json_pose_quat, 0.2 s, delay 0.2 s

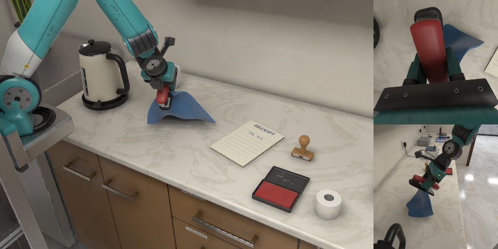R 634 -243 178, 57 18 -80, 29 -96 0, 35. Camera -238 -957 786, 66 49 -57, 55 -83 -7
{"arm": {"position": [0.634, -0.243, 0.178], "rotation": [0.047, -0.938, -0.142, -0.313], "gripper": 0.035}}

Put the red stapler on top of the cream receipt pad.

{"arm": {"position": [0.589, -0.255, 0.145], "rotation": [0.063, -0.904, -0.139, -0.398], "gripper": 0.025}}
